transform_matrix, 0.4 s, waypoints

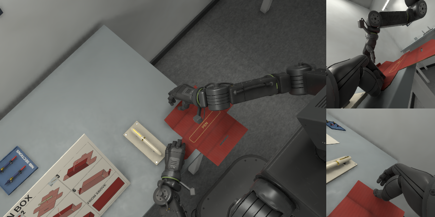R 470 30 70, 10 23 -97, 99 8 12, 16, tips 13 25 104, 17 54 105, 3 55 105, -10 56 102, -23 58 92. L 369 106 8, 31 -65 -69, -42 56 -71, 0, tips 18 -37 67, 15 -40 104, 5 -37 62, -9 -34 56, -19 -33 50. Base. Camera 162 405 1467, 23 -23 -95, -74 -68 -1
right matrix: -0.102 0.990 0.097 0.470 0.970 0.078 0.230 0.030 0.220 0.117 -0.968 0.070; gripper: 0.016; thumb: 0.013 0.025 0.104; index: 0.017 0.054 0.105; middle: 0.003 0.055 0.105; ring: -0.010 0.056 0.102; little: -0.023 0.058 0.092
left matrix: -0.853 -0.422 0.306 0.369 -0.511 0.561 -0.651 0.106 0.103 -0.712 -0.695 0.008; gripper: 0.000; thumb: 0.018 -0.037 0.067; index: 0.015 -0.040 0.104; middle: 0.005 -0.037 0.062; ring: -0.009 -0.034 0.056; little: -0.019 -0.033 0.050
base: 0.000 0.000 0.000

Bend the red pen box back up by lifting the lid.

right matrix: -0.103 0.989 0.102 0.470 0.970 0.078 0.229 0.066 0.219 0.122 -0.968 0.070; gripper: 0.019; thumb: 0.013 0.024 0.105; index: 0.018 0.055 0.106; middle: 0.003 0.055 0.106
left matrix: -0.852 -0.424 0.306 0.370 -0.513 0.564 -0.647 0.107 0.102 -0.708 -0.698 0.002; index: 0.014 -0.041 0.105
